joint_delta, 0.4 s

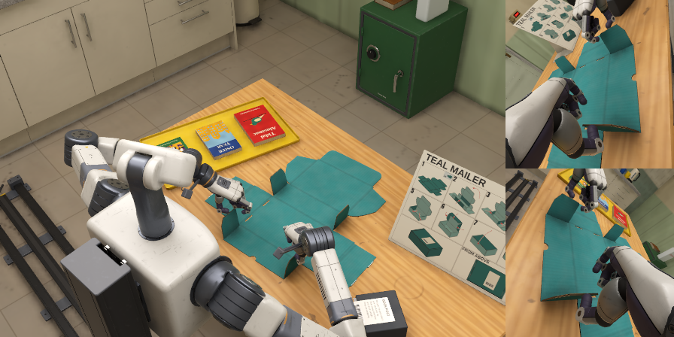R joints 32 39 -46 122 57 -64 -6, 438 -50 73, 6 13 -99, 42 89 14, 24, tips 17 22 104, 16 78 107, 6 43 75, -10 40 66, -21 39 59. L joints 53 72 -75 124 78 -36 -12, 430 185 73, 8 -11 -99, -50 86 -14, 23, tips 17 -23 104, 16 -77 107, 6 -44 74, -10 -40 66, -22 -39 60. Torso joints 682. Base. Camera -428 -854 1500, 49 54 -68, 70 -71 -6

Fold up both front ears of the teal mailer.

R496431458476422497533506t501492502i500499499m500500500r500500500l500500500 L473425495500364488620506t501507502i500499500m500500500r500500500l501500500 B500500500
